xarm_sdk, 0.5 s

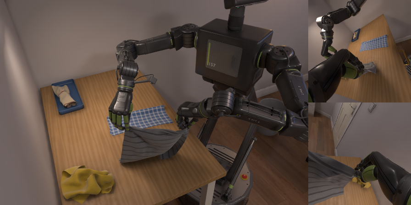R 601 -124 1013, 16 8 -98, 87 45 18, 0, tips 15 37 124, 23 50 125, 3 49 126, -13 47 121, -28 49 109. L 440 47 1012, 0 -17 -99, 2 98 -17, 0, tips 14 -37 125, 21 -50 125, 4 -49 126, -13 -47 122, -27 -49 110. Base. Camera 1063 440 1672, -59 -53 -60, -65 76 -4
right.set_servo_cartesian([601.2, -124.4, 1013.3, 169.4, 0.1, 117.5])
right.set_gripper_position(0)
right.move_thumb(15.3, 36.5, 124.3)
right.move_index(22.9, 49.5, 125.4)
right.move_middle(3.0, 48.6, 125.7)
right.move_ring(-12.9, 46.8, 121.2)
right.move_little(-27.8, 49.0, 109.2)
left.set_servo_cartesian([439.8, 46.7, 1011.8, -170.1, 0.0, 179.0])
left.set_gripper_position(0)
left.move_thumb(14.1, -37.4, 125.0)
left.move_index(21.4, -49.6, 125.2)
left.move_middle(4.4, -49.1, 126.5)
left.move_ring(-12.9, -46.5, 121.6)
left.move_little(-27.1, -49.2, 109.6)
base.move(0.0, 0.0, 0.0)

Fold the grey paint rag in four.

right.set_servo_cartesian([593.8, -108.9, 1063.7, 164.1, -0.1, 128.3])
right.set_gripper_position(4)
right.move_thumb(16.7, 53.9, 117.9)
right.move_index(20.0, 37.8, 121.1)
right.move_middle(4.1, 42.7, 122.7)
right.move_ring(-12.9, 46.6, 121.1)
right.move_little(-27.7, 49.5, 109.1)
left.set_servo_cartesian([401.6, 38.9, 1062.5, -164.3, 0.1, 172.9])
left.set_gripper_position(3)
left.move_thumb(15.4, -49.2, 122.3)
left.move_index(20.0, -42.6, 123.1)
left.move_middle(4.6, -43.8, 124.3)
left.move_little(-27.0, -49.2, 109.6)
base.move(0.1, 0.0, 0.0)
